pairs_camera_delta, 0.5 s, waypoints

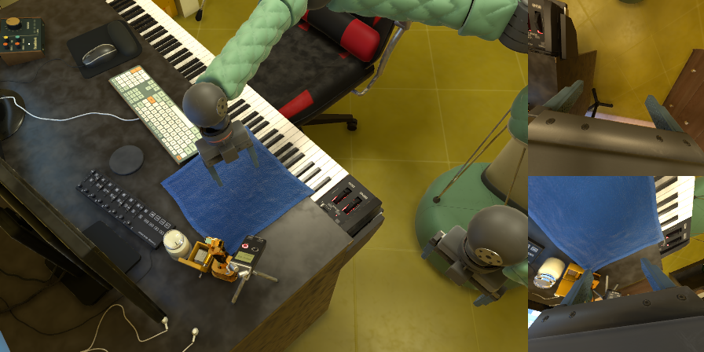R -64 -11 966, 25 62 74, 88 -46 9, 85. L 360 190 781, 7 50 86, 64 64 -42, 110. Camera 993, -7 -50 -87

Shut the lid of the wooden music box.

R: position x=-90 y=+129 z=-34 rotation rx=-8.5 ry=-15.1 rz=-27.7 | L: position x=+1 y=+1 z=+2 rotation rx=+0.1 ry=+0.0 rz=+0.0
